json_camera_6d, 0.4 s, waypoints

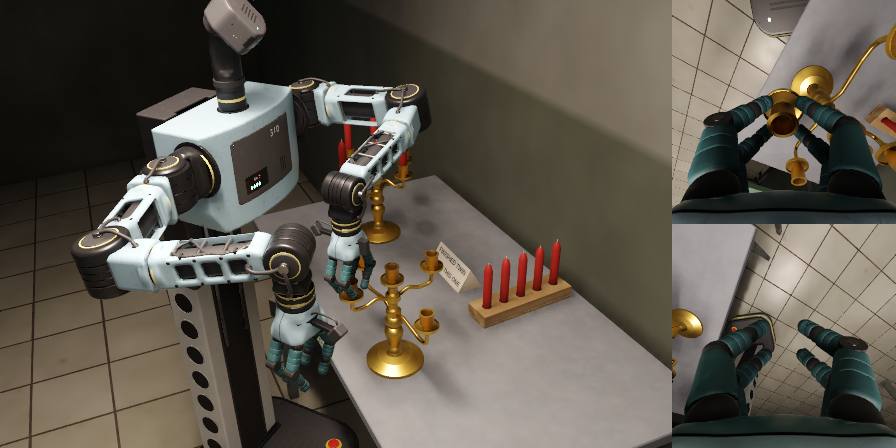R -50 232 1094, 7 86 50, -62 43 -65, 28, tips 19 -22 131, 19 22 131, -19 22 131, -19 -23 131. L 32 127 1434, 7 86 50, 62 -43 66, 22, tips 18 19 132, 19 -19 131, -19 -19 131, -19 19 131. Base. Camera 1828, -7 -87 -50
{"right": {"position": [-0.050, 0.232, 1.094], "rotation": [0.778, 0.264, -0.570, -0.624, 0.428, -0.654], "gripper": 0.028, "thumb": [0.019, -0.022, 0.131], "index": [0.019, 0.022, 0.131], "middle": [-0.019, 0.022, 0.131], "ring": [-0.019, -0.023, 0.131]}, "left": {"position": [0.032, 0.127, 1.434], "rotation": [-0.784, -0.258, 0.565, 0.616, -0.433, 0.658], "gripper": 0.022, "thumb": [0.018, 0.019, 0.132], "index": [0.019, -0.019, 0.131], "middle": [-0.019, -0.019, 0.131], "ring": [-0.019, 0.019, 0.131]}, "base": [0.000, 0.000, 0.000]}

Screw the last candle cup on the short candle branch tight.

{"right": {"position": [-0.050, 0.232, 1.094], "rotation": [0.774, 0.265, -0.575, -0.628, 0.430, -0.648], "gripper": 0.029, "thumb": [0.019, -0.022, 0.131], "index": [0.019, 0.023, 0.131], "middle": [-0.019, 0.022, 0.131], "ring": [-0.019, -0.023, 0.131]}, "left": {"position": [0.031, 0.126, 1.434], "rotation": [-0.912, 0.258, -0.318, -0.403, -0.432, 0.807], "gripper": 0.022, "thumb": [0.018, 0.019, 0.132], "index": [0.019, -0.019, 0.131], "middle": [-0.019, -0.019, 0.131], "ring": [-0.019, 0.019, 0.131]}, "base": [0.000, 0.000, 0.000]}
